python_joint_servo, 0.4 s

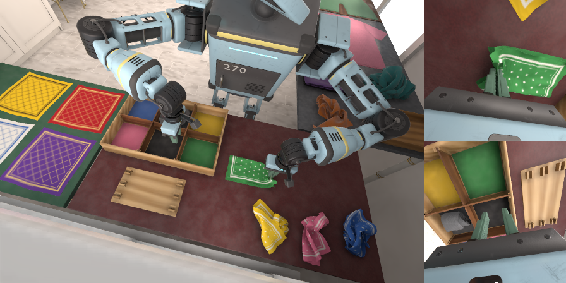R joints 120 49 -101 119 93 -82 -20, 426 -209 169, 0 1 -100, 100 -1 0, 30. L joints 99 47 -98 114 75 -78 -111, 426 204 44, 0 0 -100, 1 -100 0, 2. Torso joints 447. Base. Camera 785 -43 793, -51 -4 -86, -22 97 9
right.servo_j([2.101, 0.859, -1.771, 2.078, 1.615, -1.440, -0.353])
right.gripper.move(0.030)
left.servo_j([1.723, 0.816, -1.704, 1.984, 1.304, -1.361, -1.930])
left.gripper.move(0.002)
torso.move(0.447)
base.move(0.000, 0.000, 0.000)

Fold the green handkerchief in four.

left.servo_j([1.742, 0.803, -1.688, 1.994, 1.327, -1.386, -1.916])
left.gripper.move(0.003)
